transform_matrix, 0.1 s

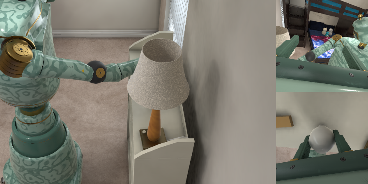R 579 -29 65, 0 -1 -100, 37 -93 1, 55. L 389 115 645, -32 -94 -7, -95 32 2, 110. Camera 407 -1314 1339, 6 71 -70, 100 -5 3
right matrix: 0.930 0.367 0.003 0.579 0.367 -0.930 -0.012 -0.029 -0.001 0.012 -1.000 0.065; gripper: 0.055
left matrix: -0.001 -0.947 -0.322 0.389 -0.073 0.321 -0.944 0.115 0.997 0.022 -0.069 0.645; gripper: 0.110

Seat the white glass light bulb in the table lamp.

right matrix: 0.930 0.367 0.017 0.578 0.367 -0.930 0.000 -0.033 0.016 0.006 -1.000 0.076; gripper: 0.049
left matrix: -0.002 -0.947 -0.322 0.388 -0.073 0.321 -0.944 0.115 0.997 0.022 -0.069 0.645
